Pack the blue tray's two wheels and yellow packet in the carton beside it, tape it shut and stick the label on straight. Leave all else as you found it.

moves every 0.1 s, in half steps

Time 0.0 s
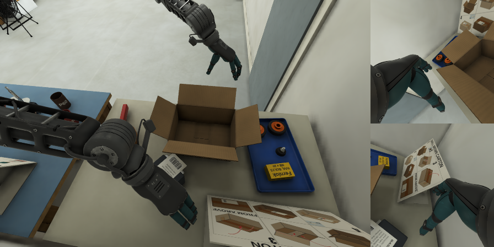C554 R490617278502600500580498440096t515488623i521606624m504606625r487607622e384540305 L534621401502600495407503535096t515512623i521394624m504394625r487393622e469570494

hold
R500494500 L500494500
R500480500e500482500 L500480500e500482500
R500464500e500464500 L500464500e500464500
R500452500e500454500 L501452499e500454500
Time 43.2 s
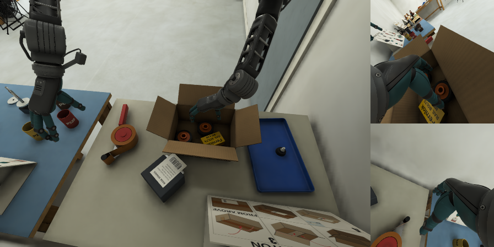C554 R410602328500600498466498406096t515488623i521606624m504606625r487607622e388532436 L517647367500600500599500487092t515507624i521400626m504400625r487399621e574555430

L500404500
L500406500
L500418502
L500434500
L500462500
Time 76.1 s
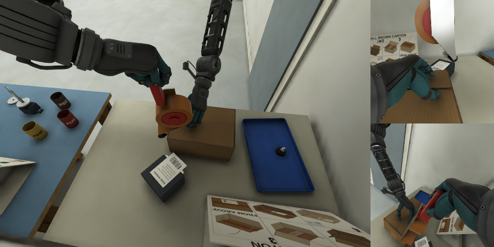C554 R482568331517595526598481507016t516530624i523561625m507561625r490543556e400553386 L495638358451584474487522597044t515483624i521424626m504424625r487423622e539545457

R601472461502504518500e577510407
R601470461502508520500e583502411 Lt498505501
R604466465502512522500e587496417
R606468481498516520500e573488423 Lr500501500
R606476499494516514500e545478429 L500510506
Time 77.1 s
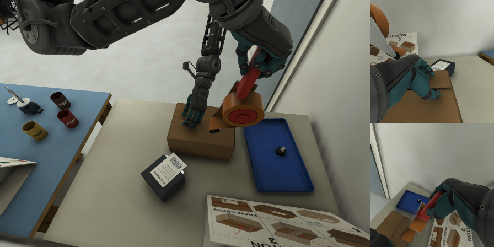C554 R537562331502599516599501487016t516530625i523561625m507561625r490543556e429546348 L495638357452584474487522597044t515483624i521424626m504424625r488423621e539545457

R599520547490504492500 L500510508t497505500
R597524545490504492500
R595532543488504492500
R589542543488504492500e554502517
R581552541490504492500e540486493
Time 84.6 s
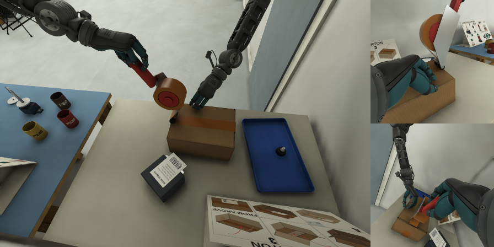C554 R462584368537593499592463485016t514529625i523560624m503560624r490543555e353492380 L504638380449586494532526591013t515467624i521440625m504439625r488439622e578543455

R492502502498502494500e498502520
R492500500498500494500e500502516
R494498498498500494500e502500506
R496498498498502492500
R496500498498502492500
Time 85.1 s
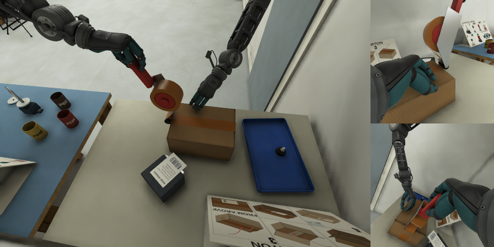C554 R460584368543590498589457485015t515531624i523562625m503560626r490543556e352492383 L504638380449586494532526591013t515467624i521440625m504439625r488439622e578543455

R492500500498500488500t503541480i498483493
R482498498496500476500t502537482i497478491m502477486
R466502498494500466500
R452510503493500460500
R446514507493500460500
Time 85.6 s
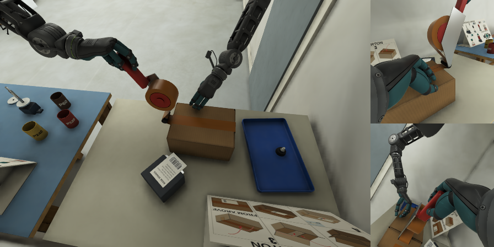C554 R454584368562579495578438487015t515532624i523563626m506562627r490543556e352493385 L504638380449586494532526591013t515467624i521440625m504439625r488439622e578543455

R440522513493500460500
R436530513493500460500e513560548
R434540513494500464500
R436548513494500468500
R446552511496500472500t501536483 Lr500499500
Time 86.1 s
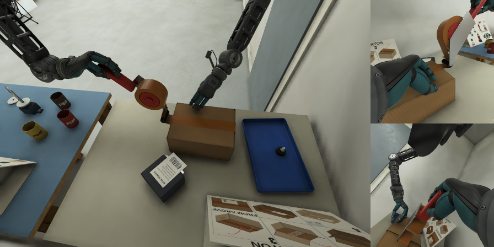C554 R436594371584553491552415492015t515532624i523563626m506562627r490543555e355507396 L504638380449586494532526591013t515467624i521440625m504439625r488439622e578543455

R460550509496500474500
R476544504496500478500
R488534502496500482500 L500502500
R496518500
hold
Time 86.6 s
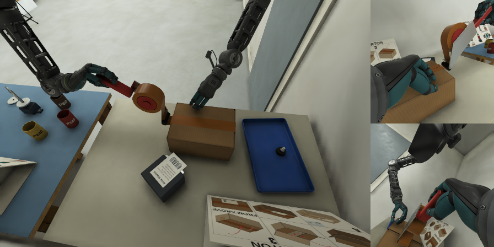C554 R432603372590541489541409493015t515532624i523563626m506562627r490543555e364523401 L504638380449586494532526591013t515467624i521440625m504439625r488438621e578543455

hold
R500498500500500496500
hold
Lr499500501
hold
L500506500
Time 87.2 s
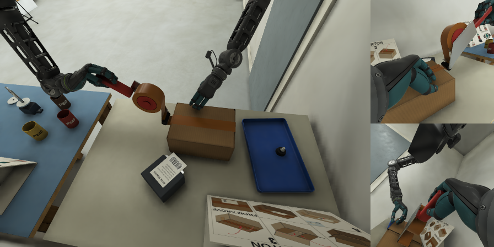C554 R432603372591541490541409493015t515532624i523563626m506562627r490543555e364523401 L504638380449586494532526591013t515467624i521440625m504439625r487439622e578543455

L500510500
hold
Ri498479491m498475484
L502510502
Lr500498501
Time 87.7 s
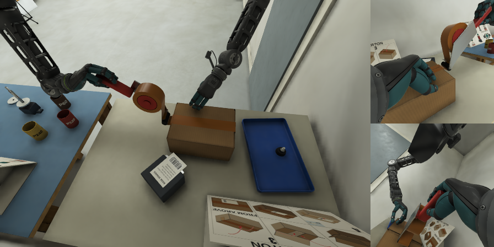C554 R432603372591541490541409493015t515532624i525562626m507562627r490543556e364523401 L504639380449586493532527591013t515467624i521440625m504439625r487439621e577543456

hold
hold
R500498500t503535484m497475484 Lr499498502
R506500498 L500510500
R510500496500500498500
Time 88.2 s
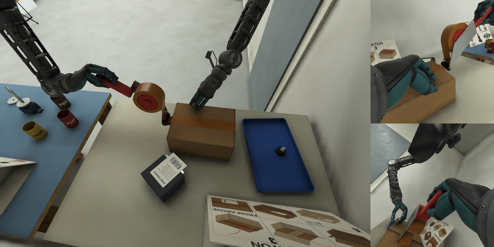C554 R432603372591541490541409493015t514532624i526562625m507562627r490543556e364524401 L504639380449586493532527591013t515467624i521440625m504439625r488439621e577544456

R512500496500500500500
R510498498 Lr498497502
R510500498500500500500
R510500498500500500500t504535484m498474483
R510498498500500500500
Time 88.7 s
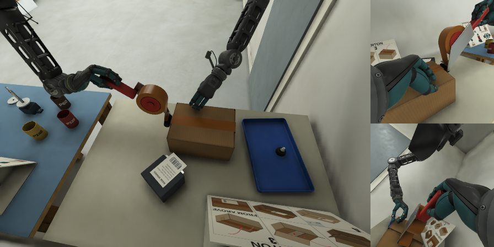C554 R435604371589543490543410493015t514532624i526562625m507562627r490543556e364524401 L504639379449586493532527591013t515467624i521440625m504439625r487439621e577544456

R510496498
R510494498 Lr499496503
R512492498 L502510502
R512492498t505536484i495479491
R512492498
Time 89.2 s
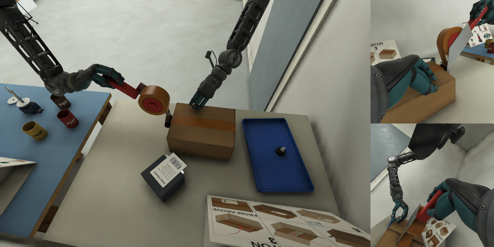C554 R438603371589545490544411492016t514531624i526561625m506562626r490543556e363523400 L504638380449586493532527591013t515467624i521440625m504439625r487439622e577543456

R512492498 Lr499496502
R500500500500500496500 Lr499495502
hold
hold
L500510500
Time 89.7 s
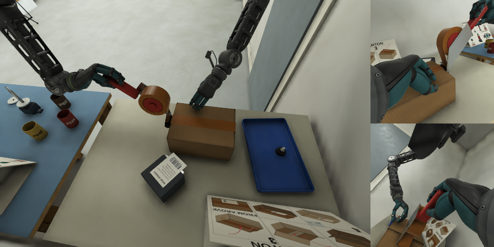C554 R438603371588546490545411492016t515531624i526561625m506562626r490543556e363522400 L504639380449586493532527591013t515467624i521440625m504439625r488439622e577543456

R500498498
hold
R502498498498498494500t506536484i494479490
R506500498
R508504498
R510510500
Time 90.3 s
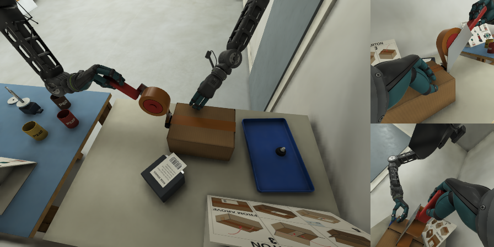C554 R438603370589546490545411492016t515531624i523562625m506561626r490543556e364523400 L504639380449586493532527591013t515467624i521440625m504439625r488439621e577543456

R510512500i497480491
R508508500
hold
hold
hold
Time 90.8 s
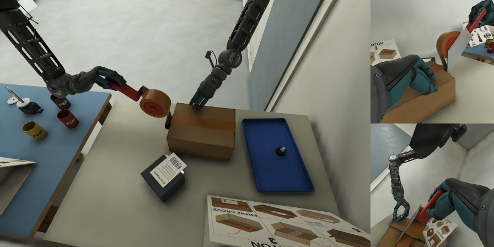C554 R439605370588546491546411492016t516530624i522562625m506560626r490543556e365524400 L504639380449586493532527591013t515467624i521440625m504439625r488439621e577543456

R508508498
R508520498 Lr498495502
R508524500
R510520500498500494500
R524498496500500504500t503537484i499481492
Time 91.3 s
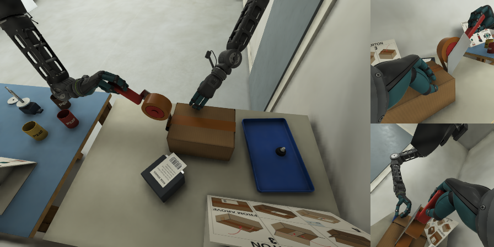C554 R440610370588547491547412492016t517530624i522562625m506560626r490543556e367528400 L504639380449586493532527591013t515467624i521440625m504439625r487438621e577543456

R544472491502500514500
R558456487502502524500
R568452487504502526500 Lr499495503
R562456489504500524500
R552466491502500516500
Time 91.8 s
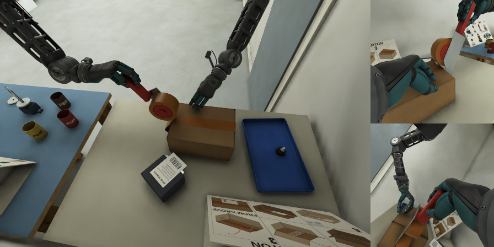C554 R452602368573568493567427489016t516530624i524561625m506560626r490543556e358514397 L504638380449586493532527591013t515467624i521440625m504439625r487439621e577543456

R530480494500500506500 Lr499495503
R514492498
hold
hold
R480494502 L502484500r499494502
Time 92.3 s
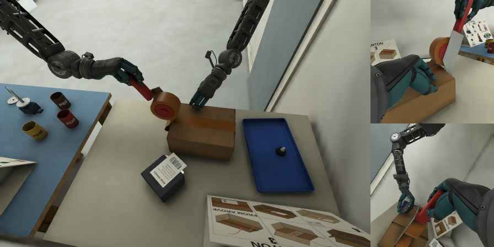C554 R455599368568573494572431488016t516530624i524561625m506560626r490543556e357511396 L504638380449586493532527591013t515467624i521439625m504439625r487438622e577543456

R454486503496500494500 L508460496502500500500
R430478493494498500500 L526444482502500494500r501500500
R418474479492496510500 L548446471502498484500r501504498
R429476457488494520500 L570464461502496478500r501505498
R449482443486492526500t502537484i496481492 L577484457502494474500
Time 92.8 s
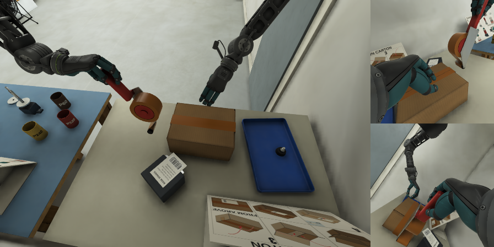C554 R438594362560579491579439495016t517530624i524561625m506560625r490543556e352496388 L516627374461592493533521592013t515467624i521439625m504439625r488438622e598537448

R465486436486490528500 L581494453502494474500
R471488434486490528500 L577498457504496476500
R475490434486492528500 L564500465502498478500
R475494432484492530500 L548502473502498482500
R477496434484490530500 L524500488
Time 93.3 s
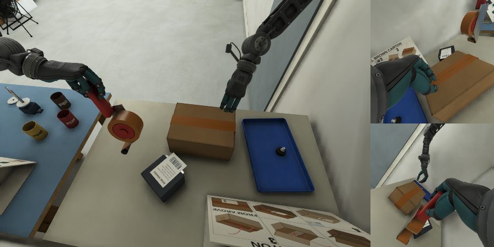C554 R430592344537592484593464509016t517530624i522561625m506560625r490543556e352483377 L534627364480598495534512593013t515467624i521439625m504439625r488439622e612532434

R479502436486490530500
R485518448488492524500t501537484
R487534458490494518500
R492542470492496512500 L500502500
R496542480496498508500
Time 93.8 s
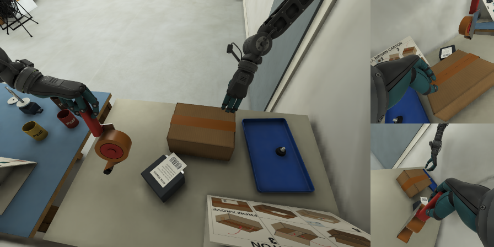C554 R426600332521595478597483517016t516530624i522561625m506560625r490543555e352492382 L534627364480598495534512593013t515467624i521439625m504439625r488439622e613531434

R498534492
R500518500
R500504500498500500500
Rt500537484i498482493
L500500500
